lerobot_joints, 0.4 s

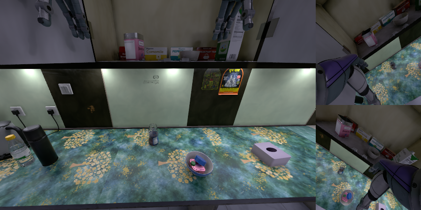R joints 158 35 -83 70 95 -106 36, 467 -193 1478, 0 0 -100, 100 0 0, 96, tips 15 -12 123, 21 106 124, 4 106 125, -13 107 122. L joints 158 37 -81 74 -85 108 -141, 447 193 1478, 0 0 -100, -100 0 0, 96, tips 15 12 123, 21 -106 124, 4 -106 125, -13 -107 122. Torso joints 484. Camera 151 -2 1411, 92 -2 -40, -3 -100 0
{"right_j1.pos": 158.1, "right_j2.pos": 34.9, "right_j3.pos": -83.4, "right_j4.pos": 69.8, "right_j5.pos": 94.9, "right_j6.pos": -106.1, "right_j7.pos": 36.3, "right_grip.pos": 100, "right_thumb_x.pos": 14.9, "right_thumb_y.pos": -12.0, "right_thumb_z.pos": 123.1, "right_index_x.pos": 21.1, "right_index_y.pos": 105.6, "right_index_z.pos": 124.2, "right_middle_x.pos": 3.9, "right_middle_y.pos": 106.3, "right_middle_z.pos": 125.3, "right_ring_x.pos": -12.6, "right_ring_y.pos": 106.7, "right_ring_z.pos": 121.6, "left_j1.pos": 158.3, "left_j2.pos": 36.9, "left_j3.pos": -81.0, "left_j4.pos": 74.3, "left_j5.pos": -84.6, "left_j6.pos": 108.4, "left_j7.pos": -140.9, "left_grip.pos": 100, "left_thumb_x.pos": 15.0, "left_thumb_y.pos": 12.0, "left_thumb_z.pos": 123.1, "left_index_x.pos": 21.1, "left_index_y.pos": -105.7, "left_index_z.pos": 124.2, "left_middle_x.pos": 4.0, "left_middle_y.pos": -106.2, "left_middle_z.pos": 125.3, "left_ring_x.pos": -12.5, "left_ring_y.pos": -106.9, "left_ring_z.pos": 121.5, "t1.pos": 484.3}

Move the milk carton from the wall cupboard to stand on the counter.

{"right_j1.pos": 158.1, "right_j2.pos": 35.7, "right_j3.pos": -83.2, "right_j4.pos": 70.5, "right_j5.pos": 94.4, "right_j6.pos": -105.3, "right_j7.pos": 37.5, "right_grip.pos": 93, "right_thumb_x.pos": 14.9, "right_thumb_y.pos": -4.0, "right_thumb_z.pos": 124.1, "right_index_x.pos": 21.1, "right_index_y.pos": 97.6, "right_index_z.pos": 125.2, "right_middle_x.pos": 3.9, "right_middle_y.pos": 101.3, "right_middle_z.pos": 125.3, "right_ring_x.pos": -12.6, "right_ring_y.pos": 100.7, "right_ring_z.pos": 121.6, "left_j1.pos": 157.5, "left_j2.pos": 39.2, "left_j3.pos": -80.7, "left_j4.pos": 78.6, "left_j5.pos": -85.1, "left_j6.pos": 106.7, "left_j7.pos": -138.4, "left_grip.pos": 88, "left_thumb_x.pos": 15.0, "left_thumb_y.pos": 1.0, "left_thumb_z.pos": 124.1, "left_index_x.pos": 21.1, "left_index_y.pos": -94.7, "left_index_z.pos": 125.2, "left_middle_x.pos": 4.0, "left_middle_y.pos": -94.1, "left_middle_z.pos": 125.3, "left_ring_x.pos": -12.5, "left_ring_y.pos": -94.7, "left_ring_z.pos": 121.6, "t1.pos": 484.3}
